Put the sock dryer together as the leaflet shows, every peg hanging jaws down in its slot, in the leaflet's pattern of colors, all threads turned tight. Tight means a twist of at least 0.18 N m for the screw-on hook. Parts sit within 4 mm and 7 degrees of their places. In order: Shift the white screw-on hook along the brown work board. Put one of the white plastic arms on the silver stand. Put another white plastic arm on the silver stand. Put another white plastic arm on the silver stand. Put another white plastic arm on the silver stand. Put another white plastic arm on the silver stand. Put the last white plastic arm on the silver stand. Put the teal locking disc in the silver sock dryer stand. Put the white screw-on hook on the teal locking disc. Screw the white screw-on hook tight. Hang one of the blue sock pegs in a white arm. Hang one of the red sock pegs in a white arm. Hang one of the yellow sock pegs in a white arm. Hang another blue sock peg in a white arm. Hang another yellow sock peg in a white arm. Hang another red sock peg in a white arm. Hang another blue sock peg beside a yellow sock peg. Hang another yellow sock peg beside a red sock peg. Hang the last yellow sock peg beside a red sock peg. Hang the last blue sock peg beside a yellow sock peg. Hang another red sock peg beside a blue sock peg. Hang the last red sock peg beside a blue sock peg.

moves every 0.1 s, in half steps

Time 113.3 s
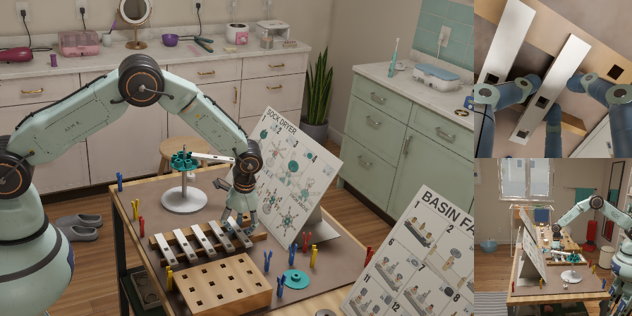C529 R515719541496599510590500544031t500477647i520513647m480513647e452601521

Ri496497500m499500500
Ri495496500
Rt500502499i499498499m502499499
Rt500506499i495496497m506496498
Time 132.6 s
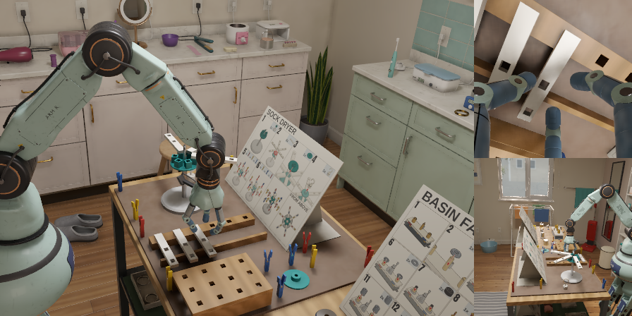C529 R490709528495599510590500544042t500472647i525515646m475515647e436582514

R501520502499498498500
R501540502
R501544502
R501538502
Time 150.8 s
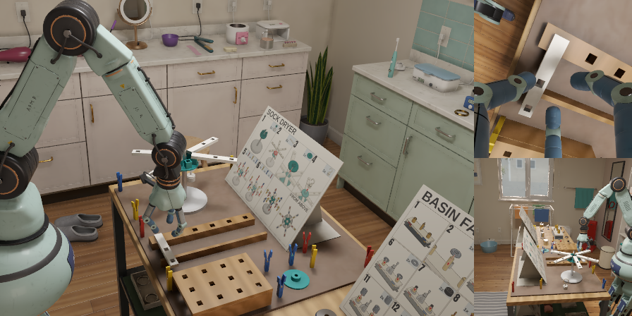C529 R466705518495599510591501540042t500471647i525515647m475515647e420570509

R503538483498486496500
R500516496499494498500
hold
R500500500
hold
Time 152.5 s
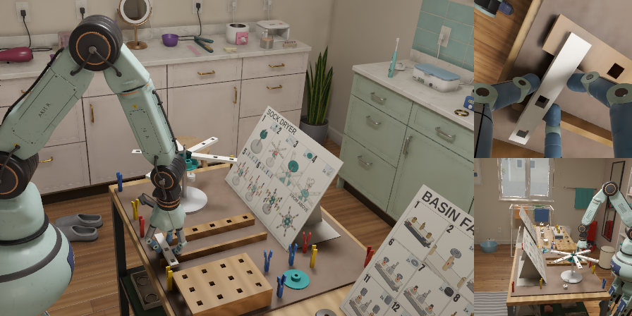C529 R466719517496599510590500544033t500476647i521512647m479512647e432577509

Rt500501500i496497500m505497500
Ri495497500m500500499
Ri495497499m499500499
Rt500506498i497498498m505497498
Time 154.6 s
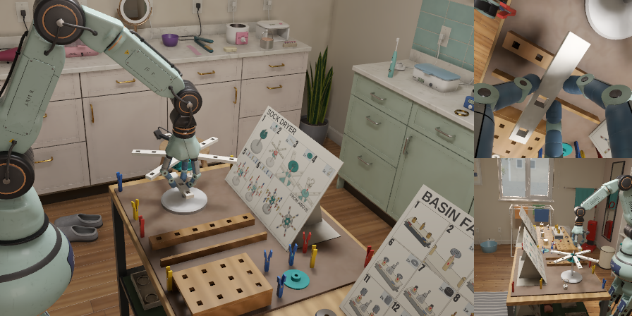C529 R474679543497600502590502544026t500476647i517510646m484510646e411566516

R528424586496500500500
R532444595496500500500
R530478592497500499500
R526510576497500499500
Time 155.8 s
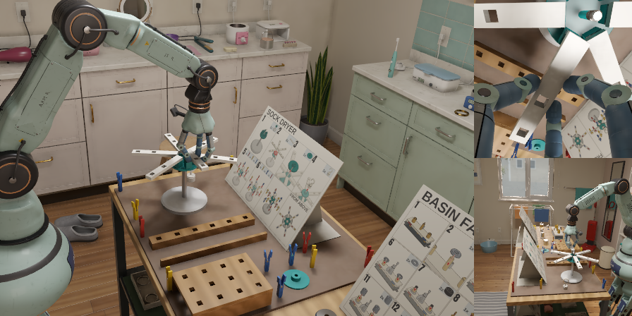C529 R482676567497600500590502543026t500476647i517510646m484510646e418572527

R502508495505502502500
R501510497
R500512500
R498514501
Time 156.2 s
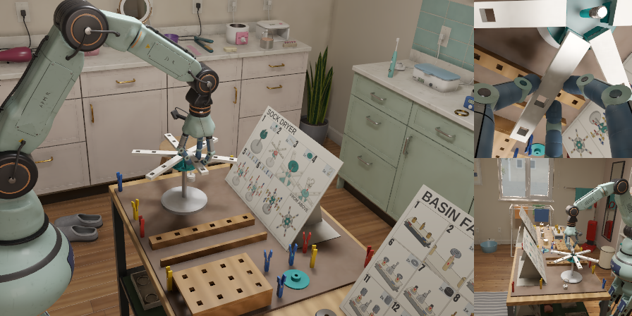C529 R482678566497600501591503542026t500476647i517510646m484511646e419573527

R498518501
R500520500
R500518500
R500516500
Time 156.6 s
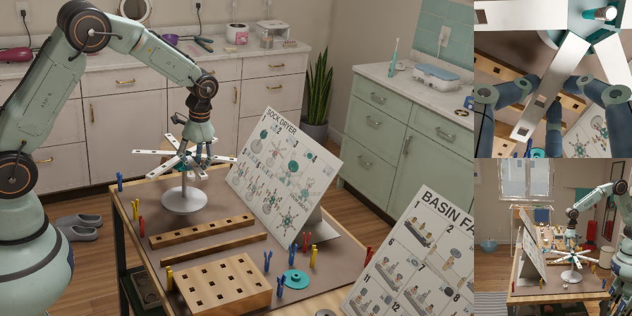C529 R482682566496600501591503542026t500476647i517510646m484511646e420574528

hold
R500502500
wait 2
Rt500504498i499498499m500497499
Rt500501500i499500500m501500500
Rt500498500i502501500m498501500
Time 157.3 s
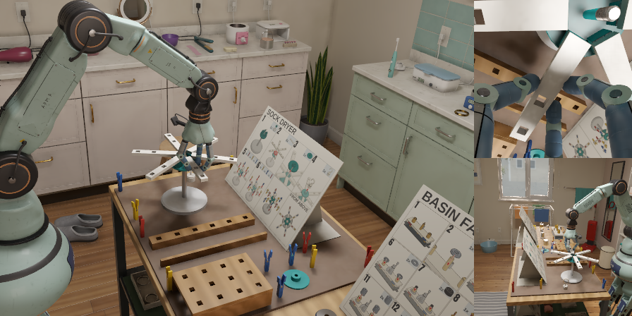C529 R482683566496600501591503542026t500476647i517510646m484511646e421574528

Rt500496500i504502500m496502500
Rt500494499i507503500m492504500
Rt500496499i507503500m493503500
Rt500500499i504502500
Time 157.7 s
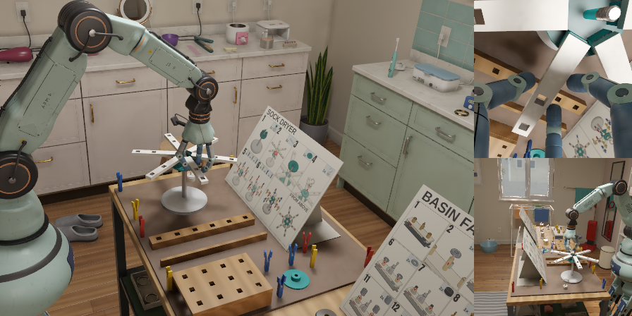C529 R482683566497600501591503542039t500470647i522513646m478514647e421574528

Rt500502500m498500500
R500490500
R500470500
R508460490500502500500
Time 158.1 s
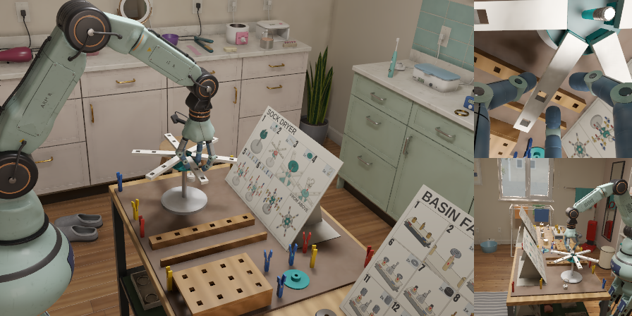C529 R482680566497600501591503542040t500472647i524514646m476514647e419573527

R527466472500504500500
R550480451500510500500t500503499i498499499m503498499
R572492430499516498500t500505498i495497498m506497498
R586498418500518496500t500502500i499499500m502499500
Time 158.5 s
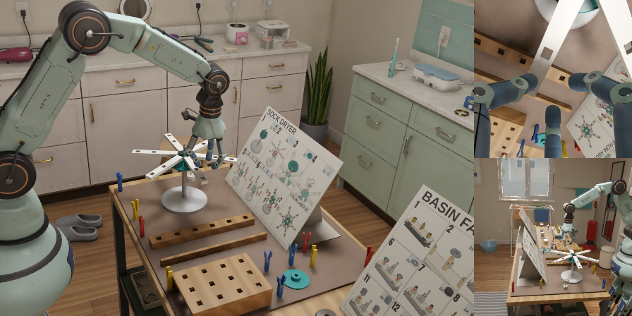C529 R493675556497600502593502536035t500475646i522513645m478513646e423574524

R590504411500520496500t500498501i501501501m499501501
R588514412500524496500
R587524415500524496500
R585534416500524496500
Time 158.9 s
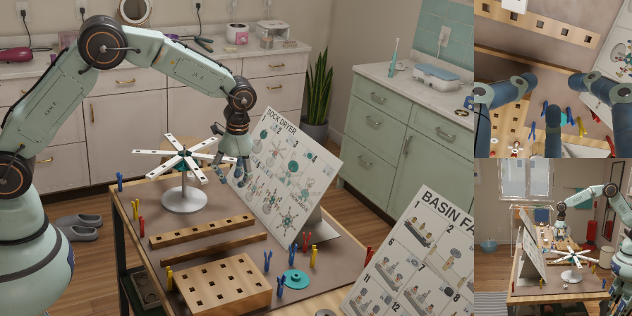C529 R512677537500600503598500519037t500473647i523513646m477513647e434580517

R583544417500524496500m499500500
R580552420500524496500
R581558422500524496500
R581558422500524496500
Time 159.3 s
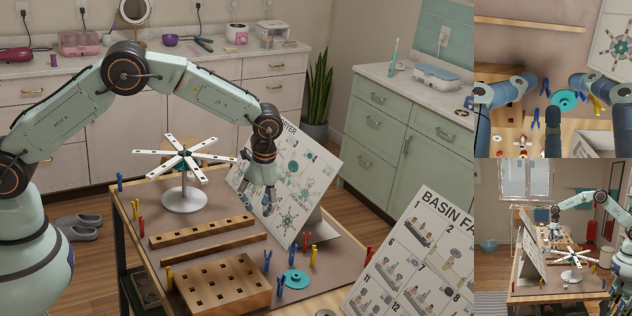C529 R530688519502600503600498501038t500473647i523514646m477513647e448593511

R579558423500524496500
R576560426500520496500
R572558430500518496500
R560552442501514497500
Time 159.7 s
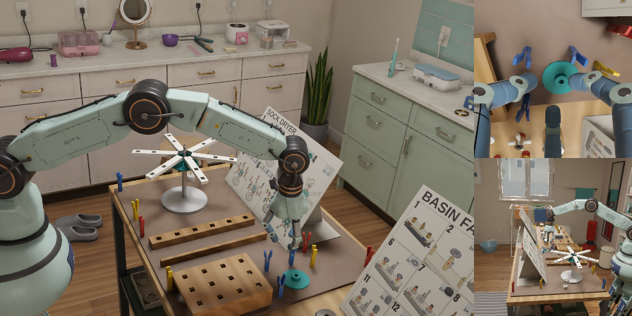C529 R547700503504600503599496485038t500473647i523514646m477513647e460613503

R540544462501510497500
R522530481500506496500
hold
hold
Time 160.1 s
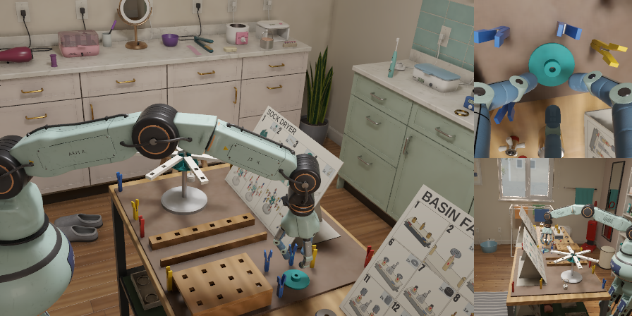C529 R552707497506600504598495480038t500473647i523514646m477513647e464623499

R501500502500500500500
hold
hold
R500520500
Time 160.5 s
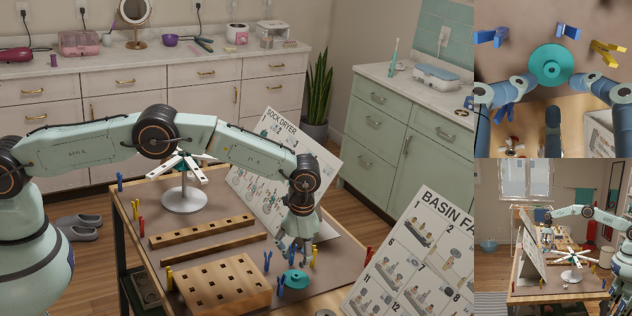C529 R552707497506600504598495480038t500473647i523514646m477513647e465623499

R502540499
R504554500
R504558500
R502550499
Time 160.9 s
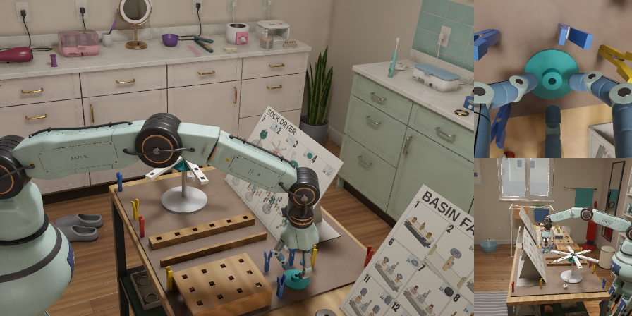C529 R553716497506600504598495480038t500473647i523514646m477513647e466629499

R502538499
R500520500
R500506500
hold
Rt500505500i497498500m504498500
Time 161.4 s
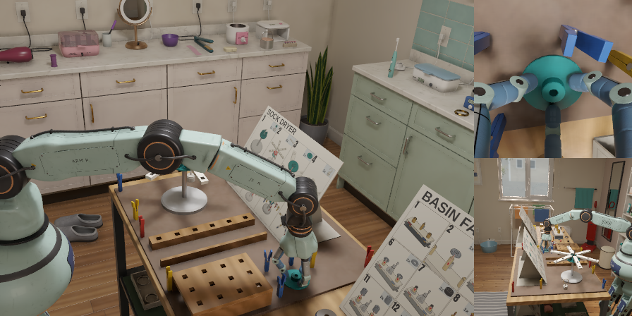C529 R553722497506600504598495480038t500473646i523514646m477513647e467632499

hold
Rt500505500i497498500m504498500
Rt500505500i496498500m504497500
Rt500504500i497498500m504497500
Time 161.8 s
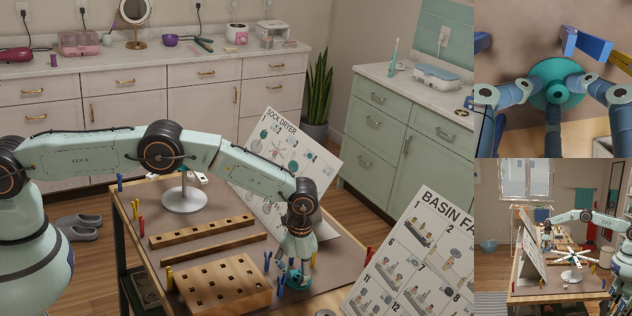C529 R553722497506600504598495480028t500479646i520512646m481511647e467632499

Rt500504500i496498500m504497500
Rt500504500i501500500m501500500
Rt500504500
Rt500504500
Rt500505500
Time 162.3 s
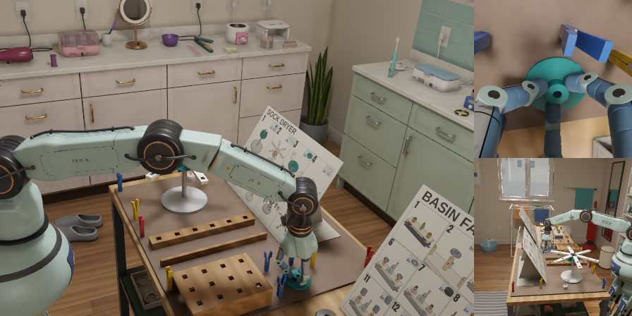C529 R553722497506600504598495480023t500485647i520511647m483510647e467632499

Rt500501499i497498499m503498499
Rt500504498i491495497m509494496
Rt500507496i486492494m514491493
Rt500508496m512493494
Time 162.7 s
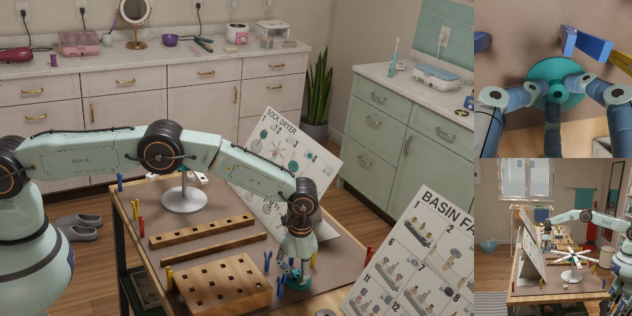C529 R553723497506600504598495480019t500487646i519510646m484508646e467632499

Ri489495495m512495494
hold
hold
R500474500
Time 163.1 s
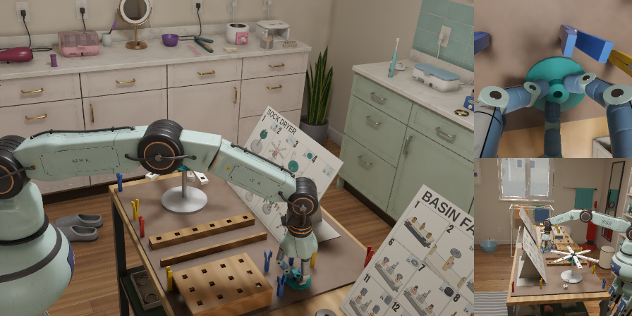C529 R553723497506600504598495480019t500487646i519510646m484508646e467632499

R496446502
R485414507
R472396517500498500500
R450400536i487494494
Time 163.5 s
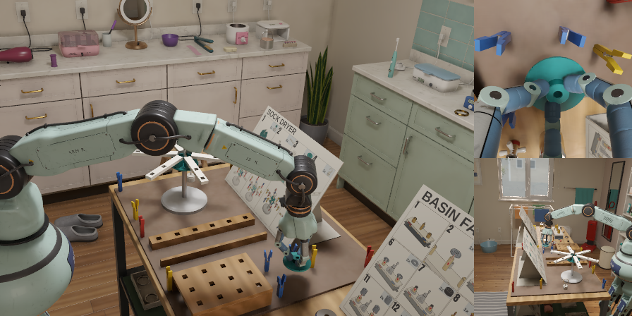C529 R550705499507600504598494481019t500487646i519510646m484508646e463618500

R430416554501498502500t500509495i486493493m513494493
R417428568501496502500
R415438575
R416440582499496503500t500508496
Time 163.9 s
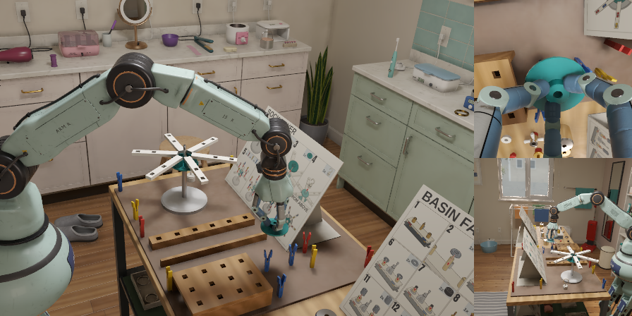C529 R534689513507600504598494483018t500487645i519510646m485508646e448594507

R421440584499496503500
R422440585501496502500
R423442587501496502500
R424444589
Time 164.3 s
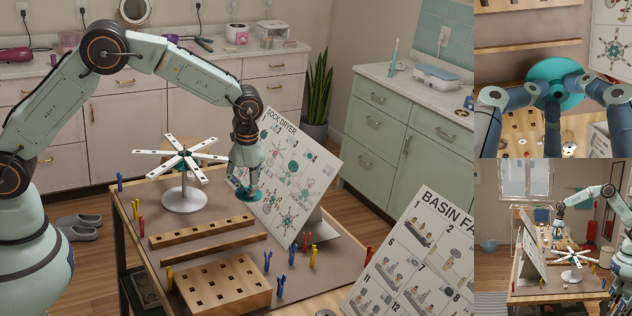C529 R516676531507600504599494486018t500487645i519510646m485508646e433579514

R423448592502496504500
R422454594
R421460597501496502500
R421468597
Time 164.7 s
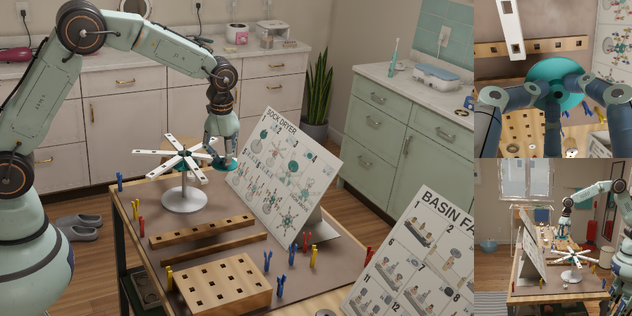C529 R499666551506600504599494488018t500487645i519510646m485508646e419571520

R417476599501496502500
R417488599
R421498597501498502500
R427510590501498502500
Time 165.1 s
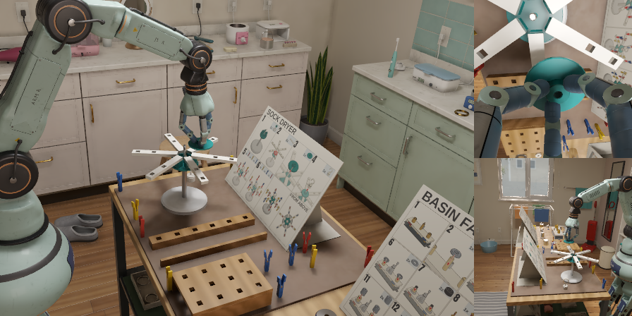C529 R481662572506600504599494490018t500487645i519510646m485508646e410568525

R436518577501498502500
R460526547501498502500
R481528522
R496518506t500506497i488495494m511495495
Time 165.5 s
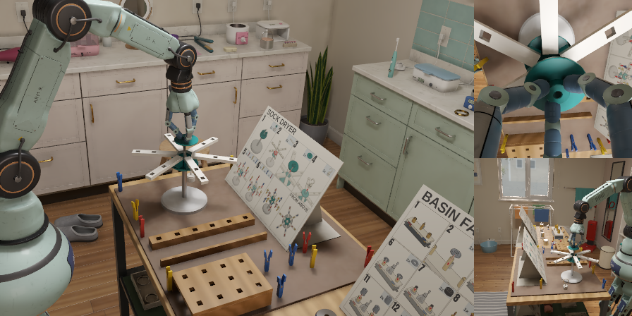C529 R472667584506600504599494492018t500487645i519510646m485508646e409569529

R501506502t500505498i490496496m509496496
hold
R500500500
hold
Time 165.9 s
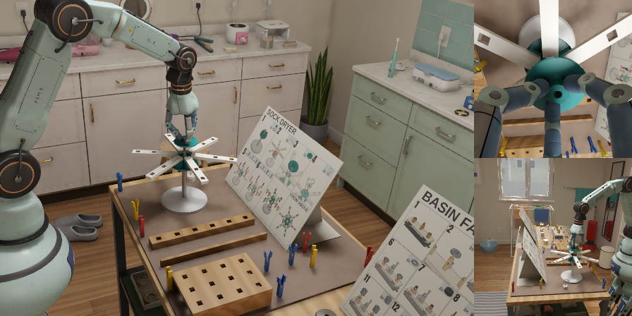C529 R472668584506600504600495492019t500487646i519510646m484508646e409569529

R496504500
R491508500
R493506499
R497506499
